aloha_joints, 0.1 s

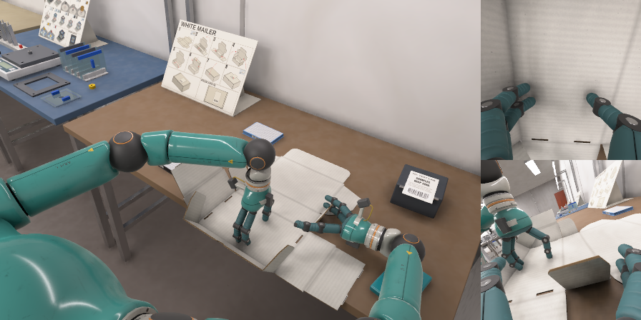R joints 74 75 -49 59 -8 81 -172, 596 -291 912, 13 99 -8, 94 -15 -30, 126, tips 0 -89 136, 12 88 137, -12 89 137. L joints 129 9 -77 51 -82 91 62, 511 -170 868, -1 0 -100, 99 -15 -1, 82, tips 0 48 145, 12 -54 146, -12 -47 146. Torso joints 355. Base. Camera -74 -439 1577, 70 38 -60, 48 -87 1
[2.252, 0.151, -1.348, 0.896, -1.438, 1.594, 1.075, 0.65, 0.000, 0.048, 0.145, 0.012, -0.054, 0.146, -0.012, -0.047, 0.146, 1.286, 1.303, -0.857, 1.033, -0.136, 1.418, -3.004, 1.00, 0.000, -0.089, 0.136, 0.012, 0.088, 0.137, -0.012, 0.089, 0.137, 0.355, 0.000, 0.000, 0.000]

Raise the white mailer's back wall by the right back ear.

[2.234, 0.132, -1.357, 0.862, -1.436, 1.596, 1.048, 0.72, 0.000, 0.054, 0.145, 0.012, -0.054, 0.146, -0.012, -0.053, 0.147, 1.231, 1.339, -0.773, 1.117, -0.162, 1.384, -2.982, 1.00, 0.000, -0.090, 0.136, 0.012, 0.088, 0.138, -0.012, 0.087, 0.138, 0.354, 0.000, 0.000, 0.000]
